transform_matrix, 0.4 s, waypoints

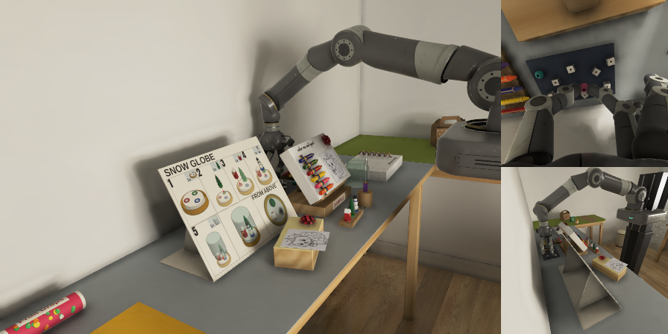R 773 -125 72, 0 0 -100, 25 97 0, 11, tips 0 -19 176, 30 109 169, 0 15 178, -30 107 169. Camera 4 1113 518, 56 -79 -27, -82 -56 -6
matrix: -0.967 0.254 -0.002 0.773 0.254 0.967 0.002 -0.125 0.003 0.002 -1.000 0.072; gripper: 0.011; thumb: 0.000 -0.019 0.176; index: 0.030 0.109 0.169; middle: 0.000 0.015 0.178; ring: -0.030 0.107 0.169

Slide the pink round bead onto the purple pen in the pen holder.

matrix: -0.983 0.181 -0.028 0.711 0.181 0.984 0.008 -0.113 0.029 0.003 -1.000 0.217; gripper: 0.000; thumb: 0.000 -0.015 0.175; index: 0.030 0.108 0.169; middle: 0.000 0.011 0.176; ring: -0.030 0.108 0.169
